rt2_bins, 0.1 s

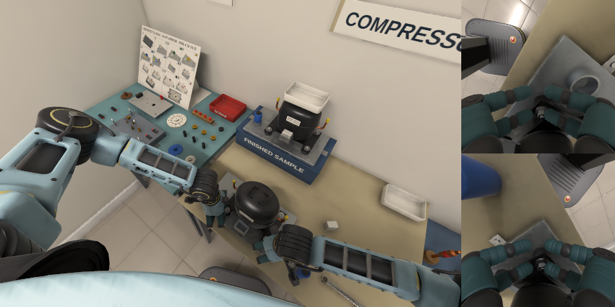R 263 -84 829, 12 8 -99, -51 86 1, 15, tips 19 -15 109, 19 15 109, -19 16 109, -19 -15 109. L 337 107 827, 3 -14 -99, 99 16 0, 14, tips 19 15 109, 19 -15 109, -19 -15 109, -19 16 109. Base. Camera 123 19 1492, 58 13 -80, 22 -97 0

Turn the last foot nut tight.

0 124 135 128 128 128 128 221 128 128 128 128 128 128 128 128 128 128 128 128 136 129 128 128 128 128 223 128 128 128 128 128 128 128 128 128 128 128 128 128 128 128
